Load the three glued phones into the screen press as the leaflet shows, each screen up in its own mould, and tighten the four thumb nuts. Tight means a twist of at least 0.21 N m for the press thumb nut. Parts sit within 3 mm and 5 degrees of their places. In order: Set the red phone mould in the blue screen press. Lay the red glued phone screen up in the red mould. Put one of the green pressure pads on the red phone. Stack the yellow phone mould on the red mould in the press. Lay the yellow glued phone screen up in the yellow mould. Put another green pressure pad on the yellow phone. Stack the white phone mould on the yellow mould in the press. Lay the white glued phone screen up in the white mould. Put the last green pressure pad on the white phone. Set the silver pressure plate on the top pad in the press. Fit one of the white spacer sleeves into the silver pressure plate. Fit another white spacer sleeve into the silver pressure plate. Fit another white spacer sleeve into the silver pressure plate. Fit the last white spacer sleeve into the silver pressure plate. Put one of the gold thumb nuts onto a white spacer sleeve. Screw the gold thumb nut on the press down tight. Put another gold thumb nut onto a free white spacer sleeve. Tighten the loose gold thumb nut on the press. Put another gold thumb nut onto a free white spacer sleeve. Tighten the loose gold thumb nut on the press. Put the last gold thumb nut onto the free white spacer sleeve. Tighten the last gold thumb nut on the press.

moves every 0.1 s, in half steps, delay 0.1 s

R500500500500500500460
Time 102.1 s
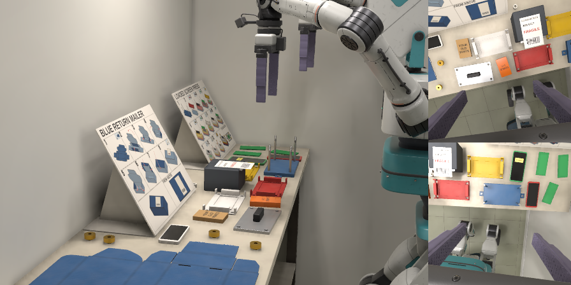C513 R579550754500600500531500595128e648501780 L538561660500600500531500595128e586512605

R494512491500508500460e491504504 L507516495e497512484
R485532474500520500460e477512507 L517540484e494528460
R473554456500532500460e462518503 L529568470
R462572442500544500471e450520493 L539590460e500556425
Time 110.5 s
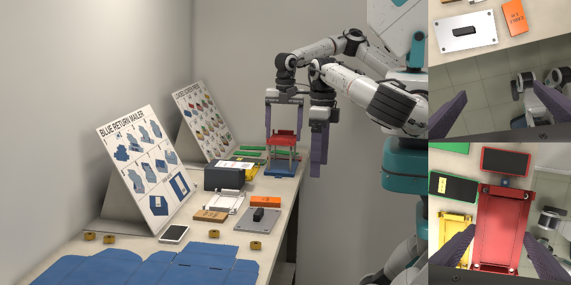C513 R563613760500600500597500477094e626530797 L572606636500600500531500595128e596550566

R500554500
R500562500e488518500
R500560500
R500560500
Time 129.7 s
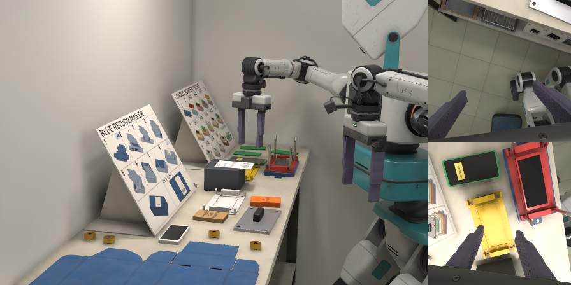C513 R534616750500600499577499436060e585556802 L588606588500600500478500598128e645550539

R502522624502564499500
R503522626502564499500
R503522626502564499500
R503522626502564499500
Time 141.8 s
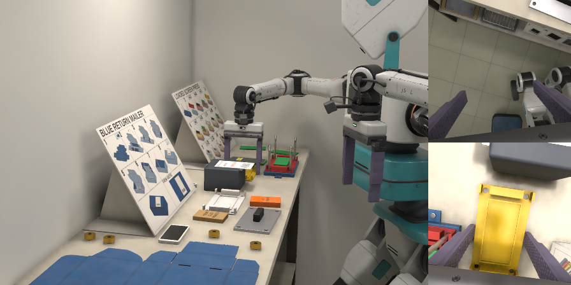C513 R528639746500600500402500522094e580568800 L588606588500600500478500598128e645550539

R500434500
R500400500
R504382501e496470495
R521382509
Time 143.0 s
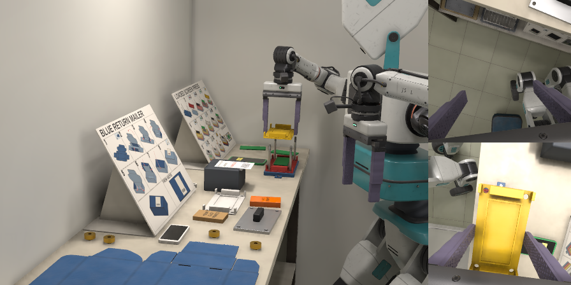C513 R560607759499600500402499522094e609567810 L589605588500600500478500598128e645550539

R507514502
hold
hold
hold
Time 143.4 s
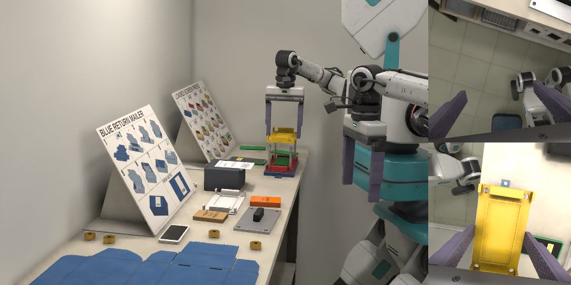C513 R563610760500600500402500522094e613568810 L588606588500600500478500598128e645550539

R498502501
R498504501
R500508500
R500512500
R500516500
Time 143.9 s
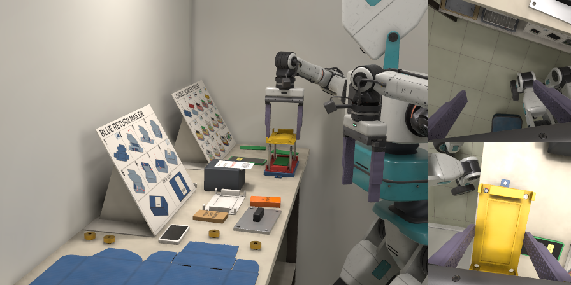C513 R563611760500600500402500522094e614568810 L588606588500600500478500598128e645550539

R500520500e508508500
R500530500
R500540500
R500546500
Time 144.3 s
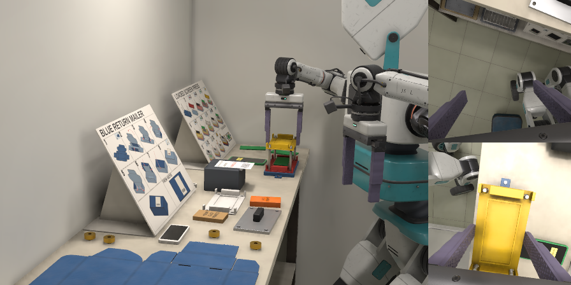C513 R563617760500600500402500522094e615569810 L588606588500600500478500598128e645550539

R500546500
R500544500
R500542500
R500530500
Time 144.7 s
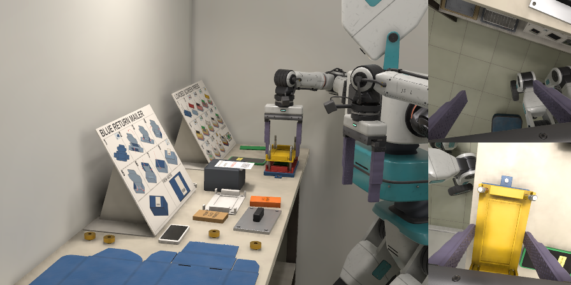C513 R563628760500600500402500522094e618568810 L588606588500600500478500598128e645550539

R500516500
R500506500
hold
hold
R500500500500502500510
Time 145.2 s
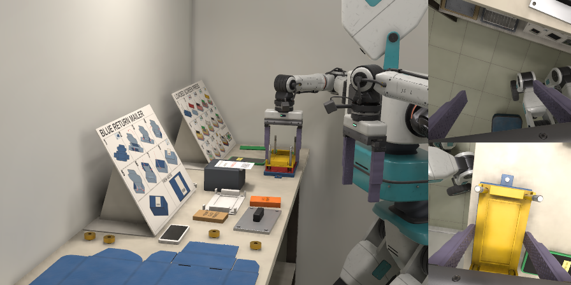C513 R563631760500600500402500522094e619568810 L588606588500600500478500598128e645550539

R500500500500502500506
hold
hold
hold
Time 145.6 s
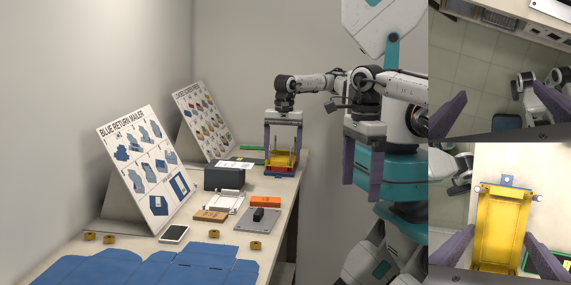C513 R563631760500600500403500523097e619568810 L588606588500600500478500598128e645550539

hold
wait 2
R493482496500488500500
R483466492498474501528
R471474485496454501500
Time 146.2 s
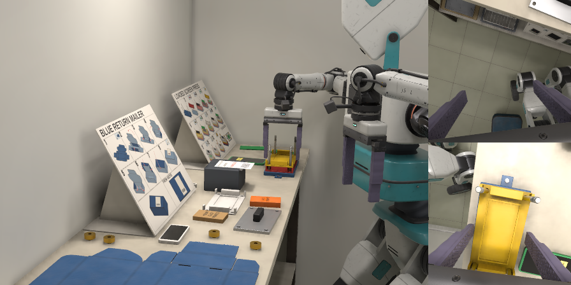C513 R562628760500600500401500517100e618568810 L589606588500600500478500598128e645550539

R461492480496436501500
R454500478496428499500
R452500478496428499500
R454500478496426499500
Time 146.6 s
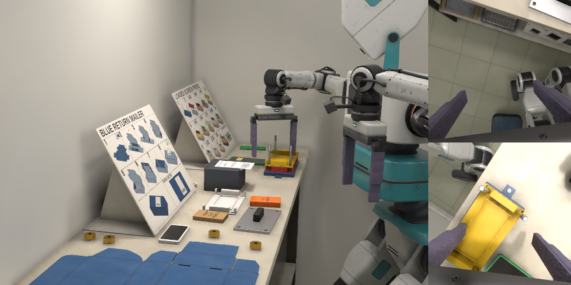C513 R554626756501600497403500477128e608567810 L588606588500600500478500598128e645550539

R454500478498426499500
R455500480498428499500
R455500480497428497500
R457500479497426497500e442490477 Le500498500
